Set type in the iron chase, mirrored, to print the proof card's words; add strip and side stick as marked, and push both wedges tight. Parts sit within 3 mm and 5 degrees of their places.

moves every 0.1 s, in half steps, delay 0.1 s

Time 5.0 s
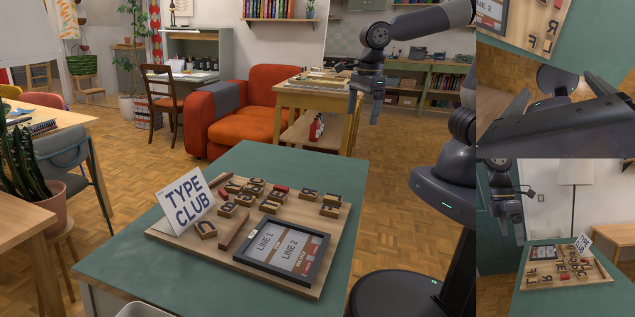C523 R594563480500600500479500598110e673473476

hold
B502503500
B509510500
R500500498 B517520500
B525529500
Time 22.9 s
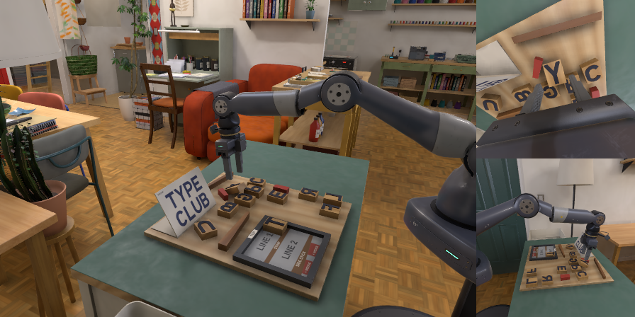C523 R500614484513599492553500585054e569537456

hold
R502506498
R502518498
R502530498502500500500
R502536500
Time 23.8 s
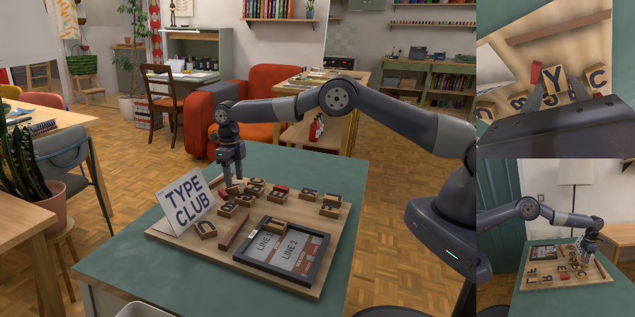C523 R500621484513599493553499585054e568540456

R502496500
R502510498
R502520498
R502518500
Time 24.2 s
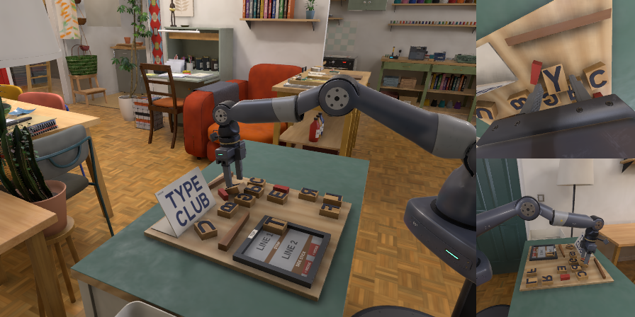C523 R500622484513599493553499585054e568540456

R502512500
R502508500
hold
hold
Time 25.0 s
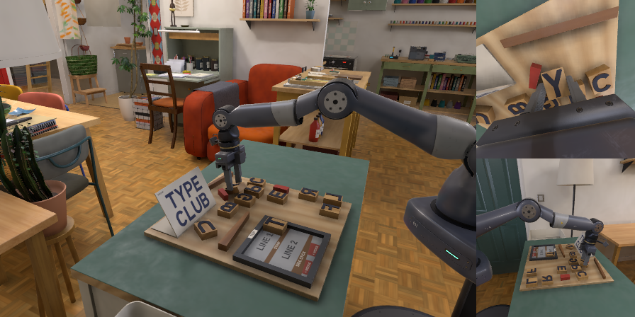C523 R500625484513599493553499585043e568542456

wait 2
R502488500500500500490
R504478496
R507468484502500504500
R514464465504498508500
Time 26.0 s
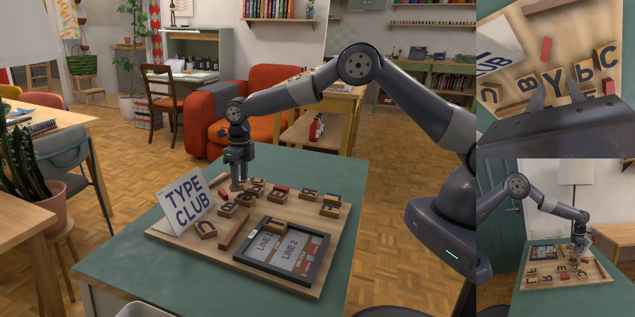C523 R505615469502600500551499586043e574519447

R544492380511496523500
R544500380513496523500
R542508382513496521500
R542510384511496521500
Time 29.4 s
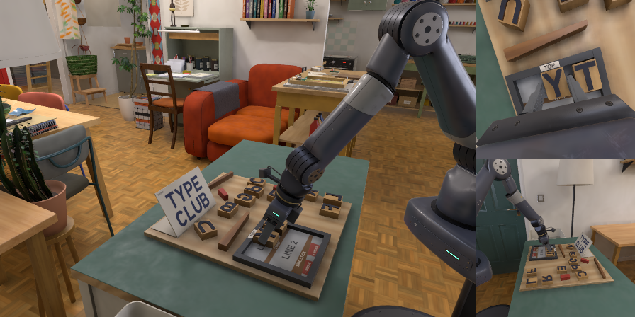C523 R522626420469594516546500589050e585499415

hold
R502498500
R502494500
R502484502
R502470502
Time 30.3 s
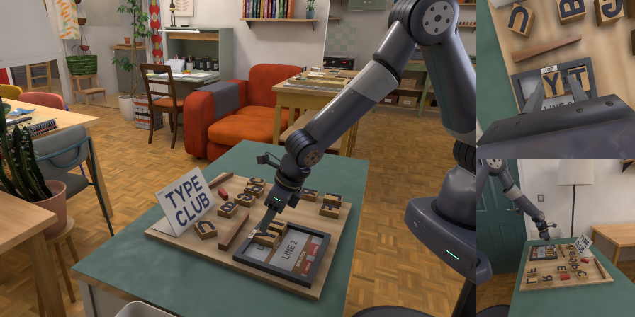C523 R521617424471595515538497593049e590495417

R495476592509440480500
R493486604509430478500
R493494606507428478500
R492500617507422478500
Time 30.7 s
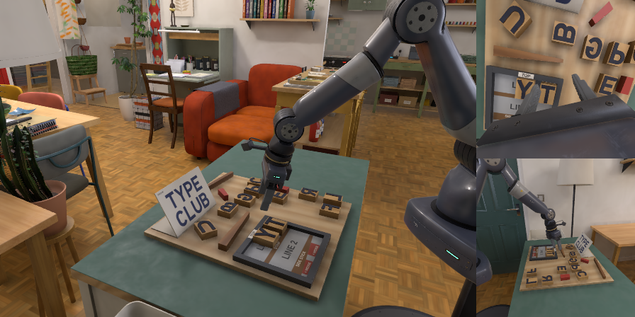C523 R520613444481598510492488599066e591494428

R492508623505416478500
R492514623501416478500
R492520619499418480500
R495522596499432486500
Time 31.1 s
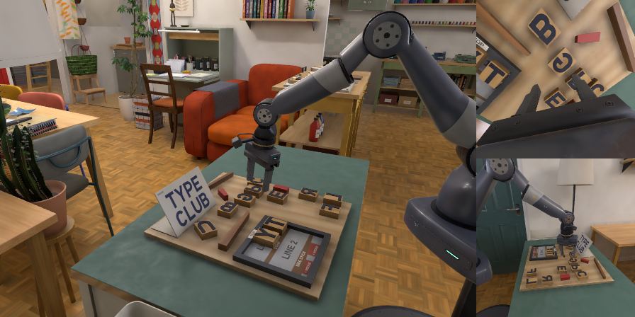C523 R518615471493600503435493576066e585503444

R498520572498448490500
R498514540500470494500
R499512518500486498500
R500508504
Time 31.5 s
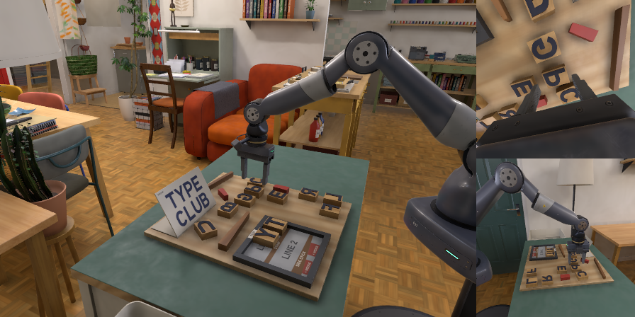C523 R517619484500600500413500550066e581513454

hold
R502500500
hold
hold
hold
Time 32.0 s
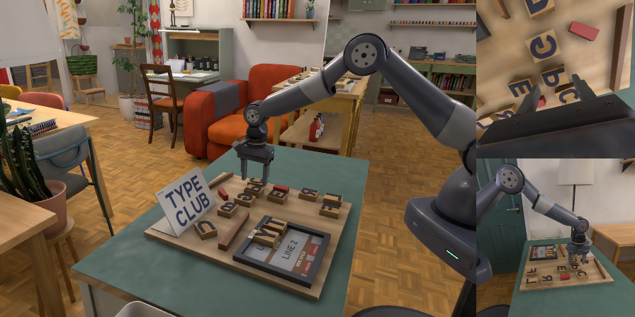C523 R517620485500600500413500550066e580514454

hold
hold
R502498498
hold
R500498498
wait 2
R502506500500498500500
R502516498
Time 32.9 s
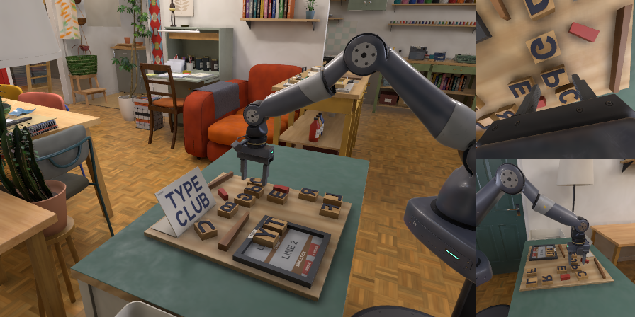C523 R516620485500600500413500550066e580514454

R502528498
R502534498500498500500
R502526500
R502514500
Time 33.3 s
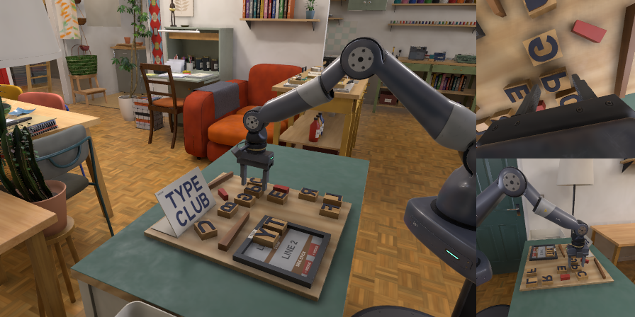C523 R516626484500600500412500548066e578517455

R502506500
hold
hold
R502498500500500500482
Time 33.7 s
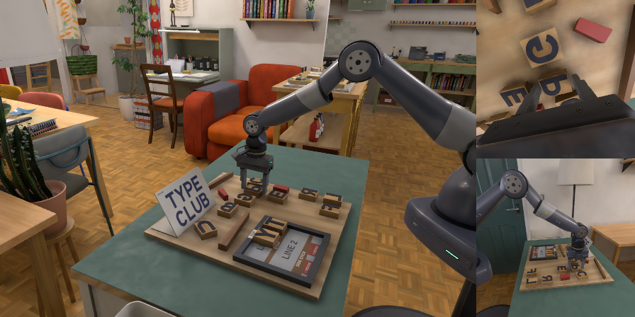C523 R517628484500600500412500548066e578518455

hold
hold
hold
hold
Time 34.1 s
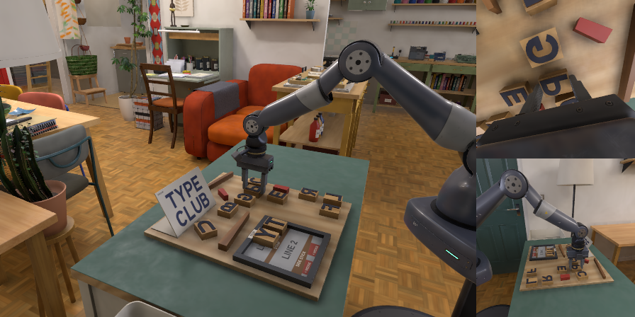C523 R517628484500600500412500548055e578518455

hold
R502490500500500502490
R502478498500502502500
R502464494500506500500
R501456486500514500500
R503454472500534500500
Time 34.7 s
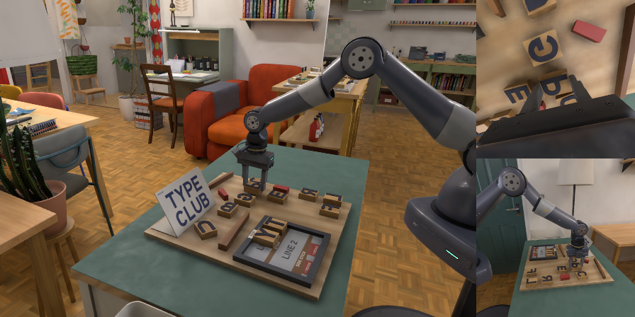C523 R517624484499600500413499550055e579515454

R502462454500554500500
R501474436500572500500
R502484426500588500500
R502488422498594500500
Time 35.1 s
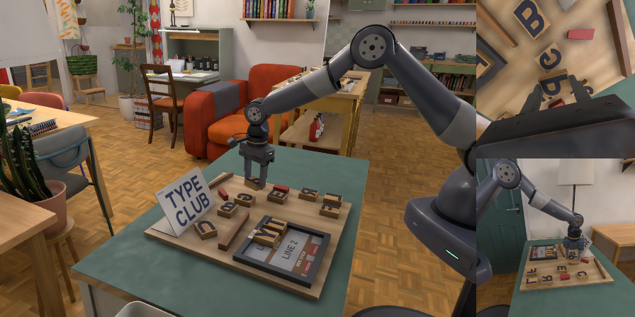C523 R517616474499600501439499579055e582509448

R500488418498598500500
R500488418498598500500
R502492418500598500500
R502494418500600500500
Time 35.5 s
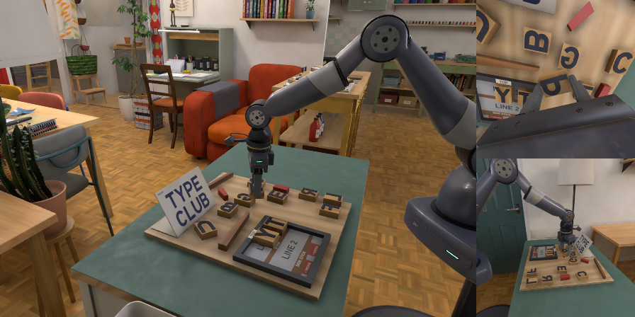C523 R516614457500600501506499600055e582504439

R502498420498598500500
R500502422498596500500
R500506420498598500500
R500508418500600500500
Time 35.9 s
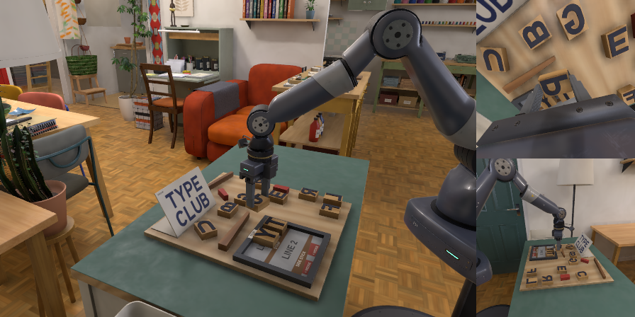C523 R517614439500600501572500570055e582502430

R502508420500598502500
R502508422500596502500
R502508426498592500500
R501508436498578500500
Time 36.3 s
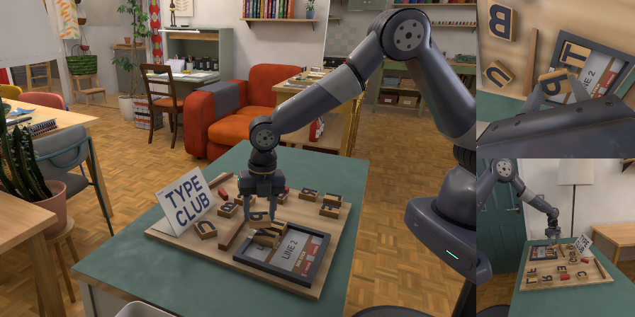C523 R517616421500600501600500503055e582502421

R502508450500562500500
R501508470500540500500
R501508486498520500500
R502508496
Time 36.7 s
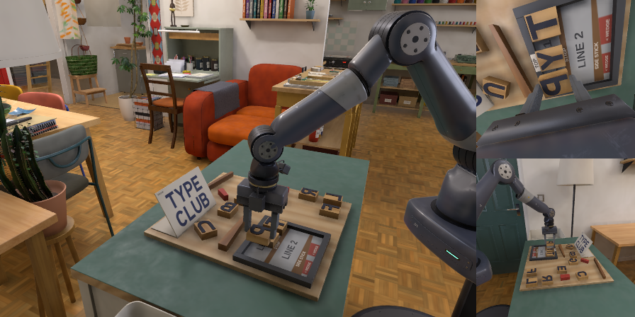C523 R516618410500600501590500457055e581504415

R502506500500502502500
hold
R502500502
hold
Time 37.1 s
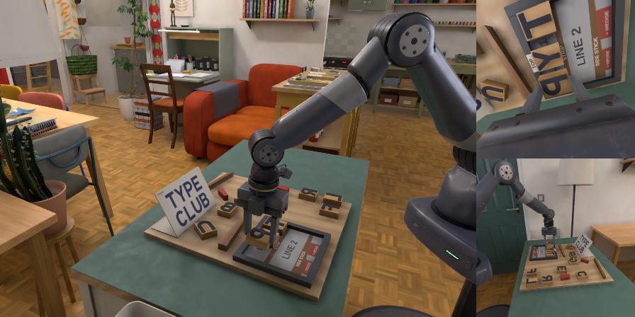C523 R516620409499600500589501454055e580504415

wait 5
R502498502
hold
hold
hold
R500502502
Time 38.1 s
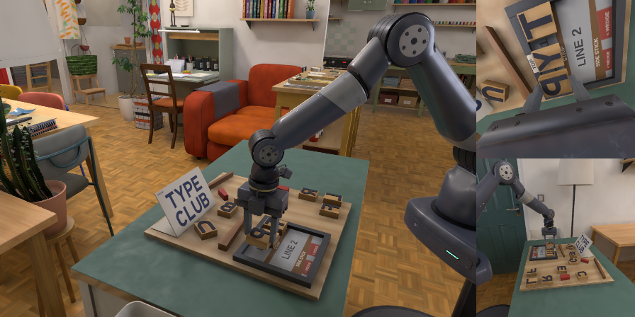C523 R517620410499600500589501454055e580504415

R500508502
R502516502
R502524502
R502526502
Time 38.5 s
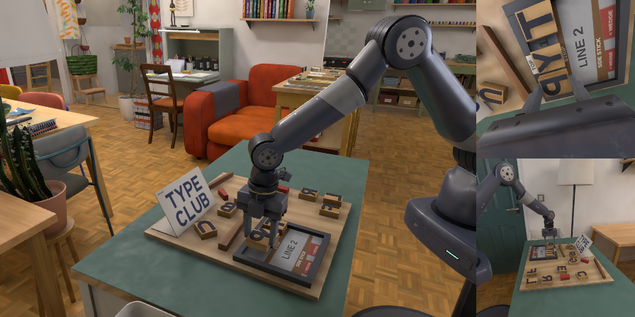C523 R516622410499600500589501454055e579505415

R502524502
R502514502500500500500
R502506500
R502502500
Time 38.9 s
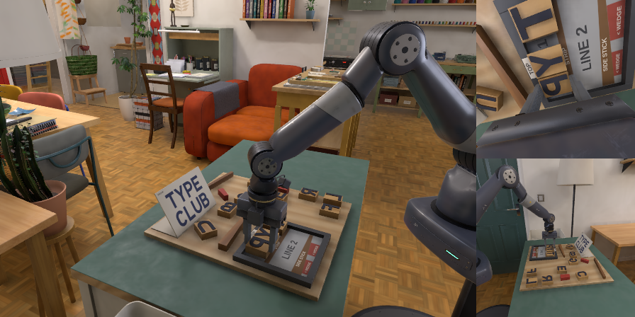C523 R516627410500600500589501454055e577508415

hold
hold
R502500500500500500510
R502500500500500500507
hold
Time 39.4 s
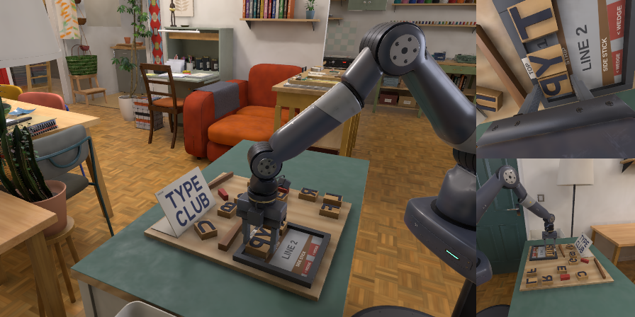C523 R516627410500600500589500454064e577508415

hold
R502494502
R502488502
R502476506
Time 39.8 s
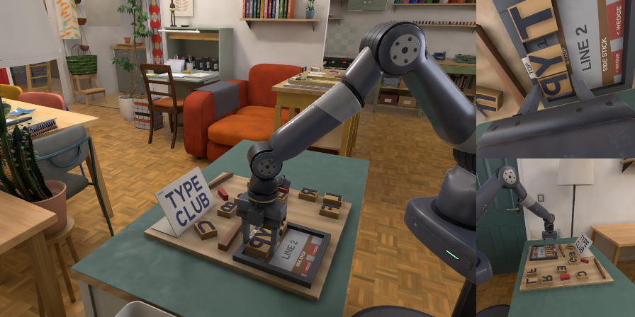C523 R516627410500600500589500454062e577508415

R505466514
R512460531
R519460555500502500500
R524464581500502500504
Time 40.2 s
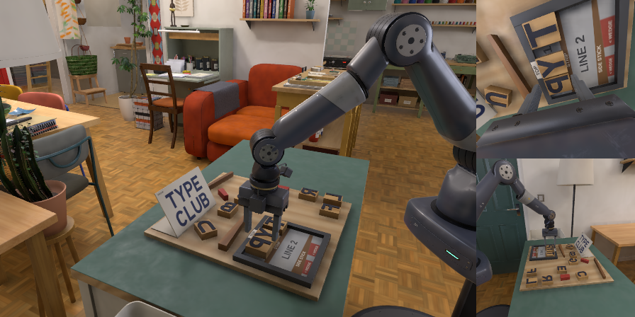C523 R518620415500600500589500454062e580504417

R531474603500502500500
R536484614500504500500
R536492616
R536498616500502500500
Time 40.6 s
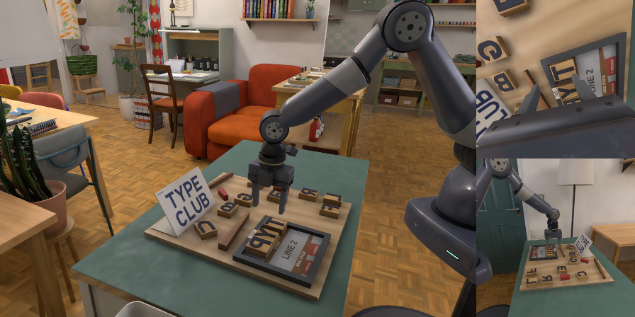C523 R524615438499600500588500452066e586498428

R538504620502504500500
R536510612
R533514604502502500500
R526514585500502500500
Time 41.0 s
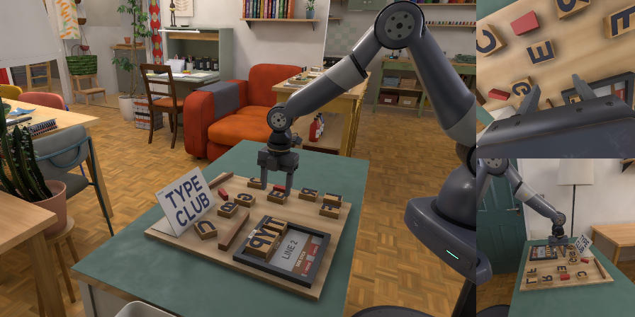C523 R532616463499600500587501450066e589498441

R519512561
R512510535
R505510514
R502506504
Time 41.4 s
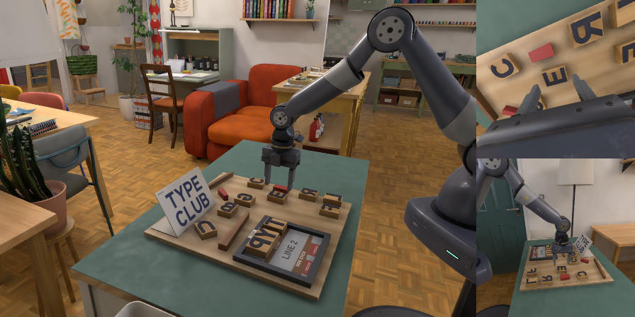C523 R535619475499600500586500450066e590500449

R502504500
hold
hold
hold
hold
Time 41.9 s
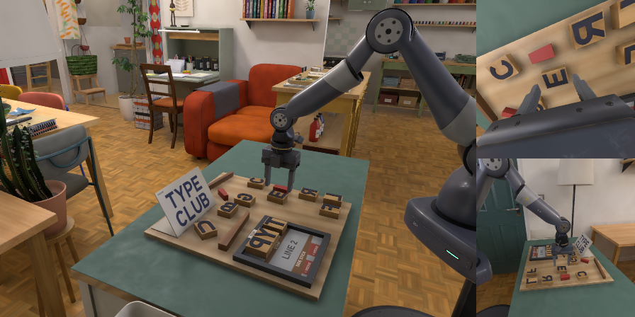C523 R536620475500600500586501450066e590501449

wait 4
R500508498
R500518498
R500528500
R500532500
